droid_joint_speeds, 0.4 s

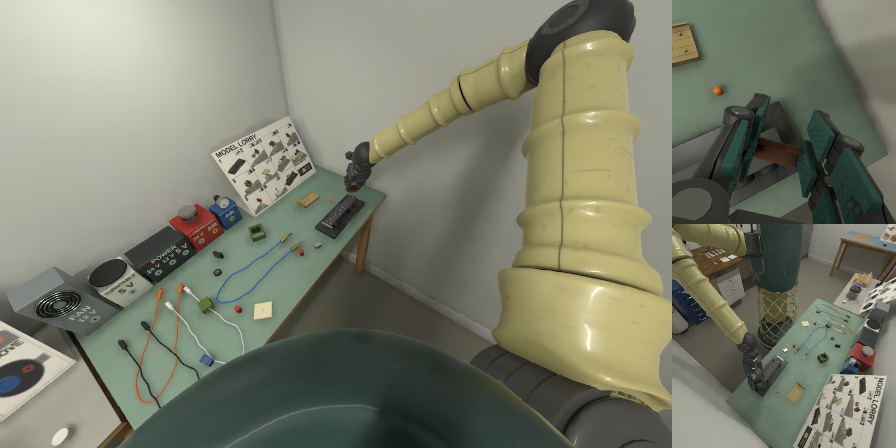R joints 123 31 26 102 78 28 73, 858 -265 878, 47 1 -88, 4 -100 1, 37. Torso joints 642. Base. Camera 127 -19 1488, 64 -15 -75, -23 -97 0

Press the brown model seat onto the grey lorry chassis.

[0.02, -0.14, 0.09, 0.16, -0.17, 0.44, 0.95, 0.75, 0.000, 0.000, 0.000, 0.000]
